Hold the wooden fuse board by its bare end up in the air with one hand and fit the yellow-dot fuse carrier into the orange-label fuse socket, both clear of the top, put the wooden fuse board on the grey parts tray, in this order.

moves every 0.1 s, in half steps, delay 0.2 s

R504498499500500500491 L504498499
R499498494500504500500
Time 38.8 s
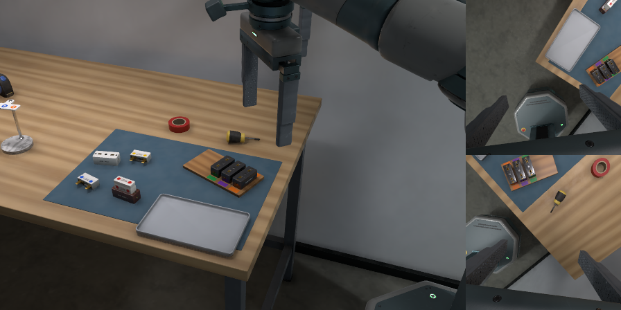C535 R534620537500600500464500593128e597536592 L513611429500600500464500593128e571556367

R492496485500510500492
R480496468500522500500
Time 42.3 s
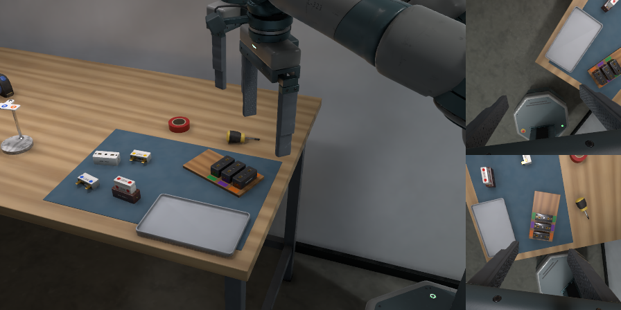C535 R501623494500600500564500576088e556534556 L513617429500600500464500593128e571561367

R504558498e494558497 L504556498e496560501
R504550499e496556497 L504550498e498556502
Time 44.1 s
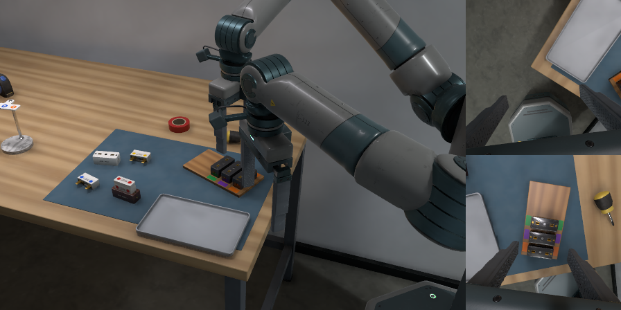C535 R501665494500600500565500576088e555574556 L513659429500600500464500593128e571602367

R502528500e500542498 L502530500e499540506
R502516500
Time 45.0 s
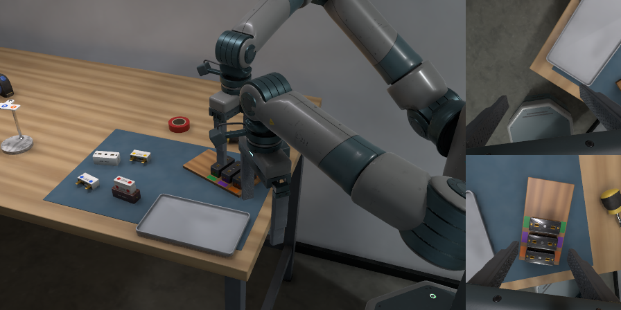C535 R501672494500600500565500576088e555584556 L513666429500600500464500593128e571611367

R502510498e487520506
R502524498e479534513
R500534498e475536513
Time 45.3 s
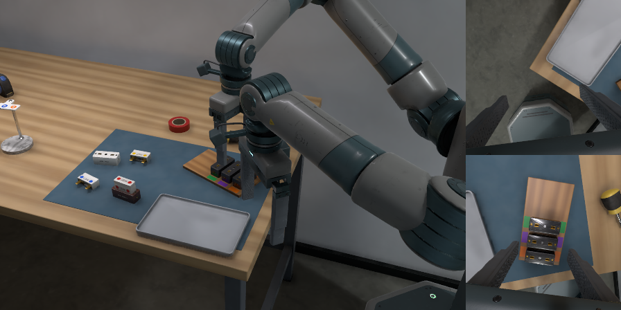C535 R501672494500600500564500576088e555584556 L513666429500600500464500593128e571611367

R500544500498502500500e477532507
R500548498
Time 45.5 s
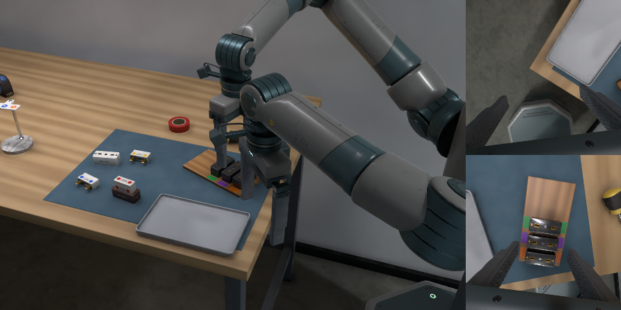C535 R501674493500600500565500576088e554586557 L513666429500600500464500593128e571611367

R500550498
R500548498
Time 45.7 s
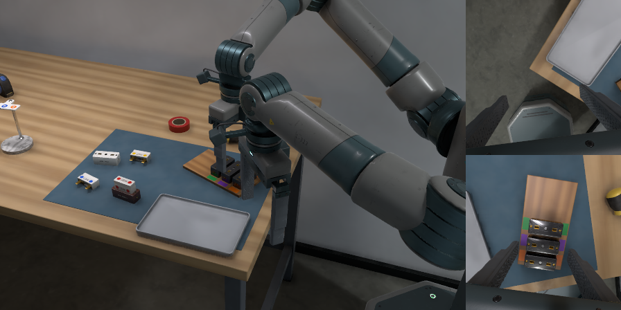C535 R500678494500600500565500576088e553588558 L513666429500600500464500593128e571611367

R500538498
R500528500
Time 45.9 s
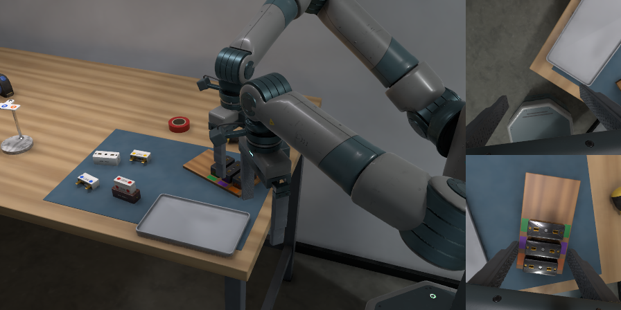C535 R500683493500600500565500576088e551590558 L513666429500600500464500593128e571611367

L504498499
hold
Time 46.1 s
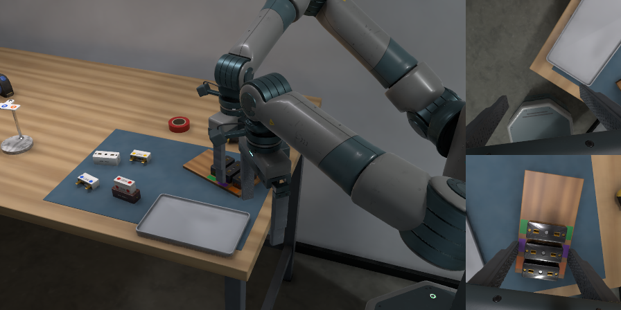C535 R500686493500600500565500576088e550591558 L513666429500600500464500593128e571611367

hold
hold
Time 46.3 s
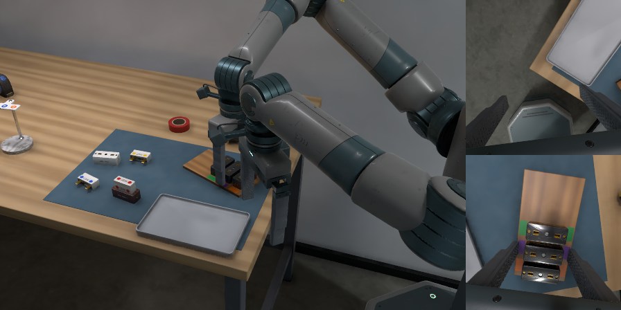C535 R500687493500600499565501576088e550592558 L513666429500600500464500593128e571611367

R502498498500500500460
R502498498500500500460
R502498498500500500460
